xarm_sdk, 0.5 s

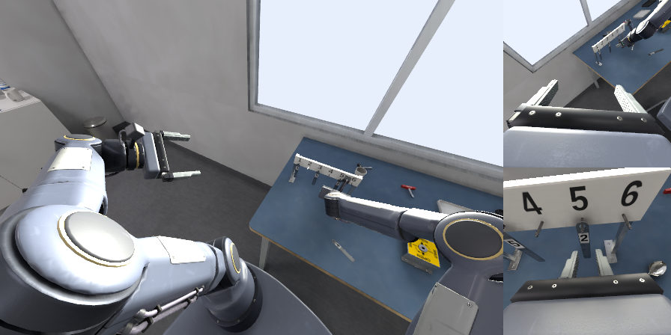R 618 63 61, 79 13 -60, 17 -99 0, 32. L 198 430 355, 86 -21 -46, -42 -81 -42, 110. Base. Camera 33 53 682, 53 45 -72, 65 -76 0
right.set_servo_cartesian([618.1, 62.7, 61.0, 179.7, -52.9, 10.0])
right.set_gripper_position(247)
left.set_servo_cartesian([197.7, 429.5, 355.0, -137.7, -51.6, -62.9])
left.set_gripper_position(850)
base.move(0.0, 0.0, 0.0)

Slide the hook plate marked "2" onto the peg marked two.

right.set_servo_cartesian([618.3, 62.5, 61.2, 180.3, -52.6, 9.5])
right.set_gripper_position(65)
left.set_servo_cartesian([197.7, 429.5, 354.9, -137.6, -51.6, -63.0])
base.move(0.0, -0.1, 0.0)
